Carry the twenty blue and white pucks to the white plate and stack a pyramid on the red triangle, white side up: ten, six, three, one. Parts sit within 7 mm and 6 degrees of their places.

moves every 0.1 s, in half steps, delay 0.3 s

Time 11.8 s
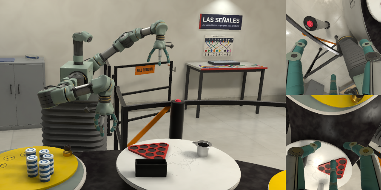C514 R453642617501600499512501599060t500459647i532518647m468518647e385602620 L533580791500600500501500400142t500582647i571459647m429459647e474547820

R387502448500508500500t500510498i490495497m510494497e416496533
R388502446500508500500t500501501i505503502m494503502e426494534
R388504446499508502500m495503501e429494537
R388506446499506502500i506503501e438490536
R388508449499506502500e443490536
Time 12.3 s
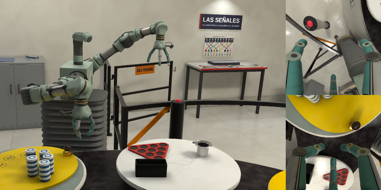C514 R427643604501600500519500598042t500468646i524514645m477513645e363602628 L533580791500600500501500400142t500582647i571459647m429459647e474547820

R390510447500506500500e450492534
R398512452e460498529
R412512459499504502500e470500522
R434510470e484500513
R454506479
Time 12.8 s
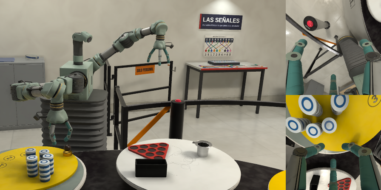C514 R402646591501600500523500597053t500465647i529517646m470517647e349600637 L533580791500600500501500400142t500582647i571459647m429459647e474548820

R474502491500502500500
hold
hold
R499498502
hold
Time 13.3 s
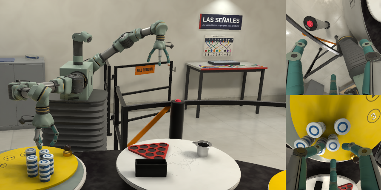C514 R392648586500600500525500597053t500465647i529517646m470517647e346600639 L533580791500600500501500400142t500582647i571459647m429459647e474548819

hold
hold
R497496503
R497494503
hold
R497494503
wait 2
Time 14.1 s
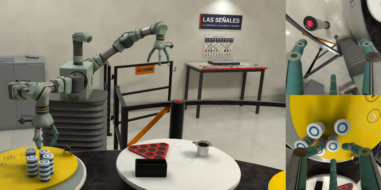C514 R392648586500600500525500597053t500465647i529517646m470517647e346600639 L533580791500600500501500400142t500582647i571459647m429459647e474548819

hold
R500520503
R502540501
R500552500
R500544500
R499530502
R497516503
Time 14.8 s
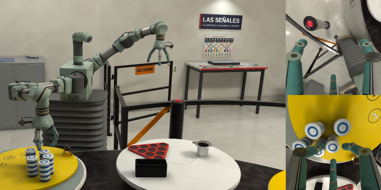C514 R392653586500600500525500597053t500465647i530517646m470517647e346604639 L533580791500600500501500400142t500582647i571459647m429459647e474548819

R497506503
hold
hold
Rt500505500i497498500m504498500
Rt500512500i490495500m510494500
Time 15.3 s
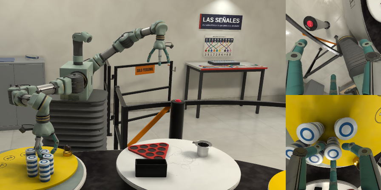C514 R393659586500600500525500597053t500465647i530517646m470517647e346607639 L533580791500600500501500400142t500582647i571459647m429459647e474548819

Rt500504499i496498499m505497499
Rt500508497i490495497m510494496
Rt500510495i486492494m514492493
Rt500511496m514493494
R497494503m513493495
R497484503e505498497
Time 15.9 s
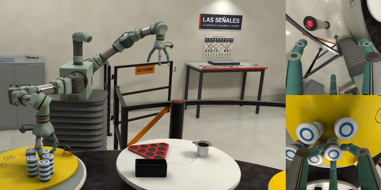C514 R393659586500600500525500597041t500472646i525514646m475514646e346607639 L533580791500600500501500400142t500582647i571459647m429459647e474548819

R499468502e504490495
R506452505
R516446512
R542452528
R570464544
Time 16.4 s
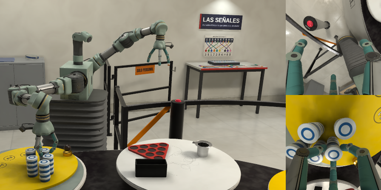C514 R393655586501600500525500597040t500472646i525514646m476514646e346605639 L533580791500600500501500400142t500582647i571459647m429459647e474548820

R594478557e536502473
R607488563e548512465
R611494564e557518462
R611496564e568516458
R610496565e575516459
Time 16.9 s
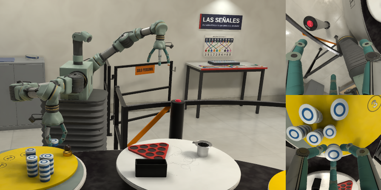C514 R407647594500600499525500597040t500472646i525514646m476514646e352602635 L533580791500600500501500400142t500582647i571459647m429459647e474548820

R609496567e584514461
R610496565e592512460
R610496565e601508463
R610498565e605502466
R610498565e611500472
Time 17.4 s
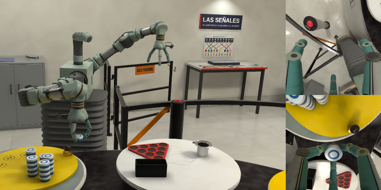C514 R433647609500600499525500597040t500472646i525514646m476514646e369606625 L533580791500600500501500400142t500582647i571459647m429459647e474548820

R610496565e615496477
R610496565e619492481
R610496565e620488489
R610496565
R609496567
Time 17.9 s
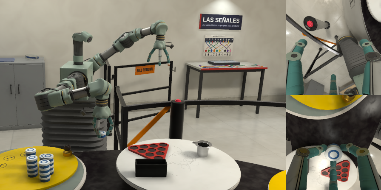C514 R460647624500600500525500597040t500472646i525514646m476514646e394605619 L533580791500600500501500400142t500582647i571459647m429459647e474548820

R610496565
R610496565
R610496565e624486530
R610496565
R610496565
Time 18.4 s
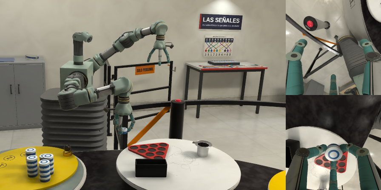C514 R486647639500600500525500597040t500472646i525514646m476514646e422603620 L533580791500600500501500400142t500582647i571459647m429459647e474547820

R610498565 L495500503
R609500567
R607510566
R606522564
R594542557
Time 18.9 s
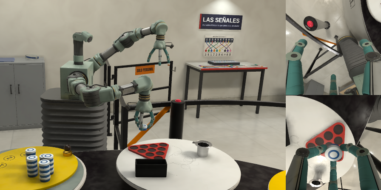C514 R512647653500600500525500597040t500472646i525514646m476514646e449600631 L533580791500600500501500400142t500582647i571459647m429459647e474547820

R579560546
R551574530
R525576516
R508560507
R500538503
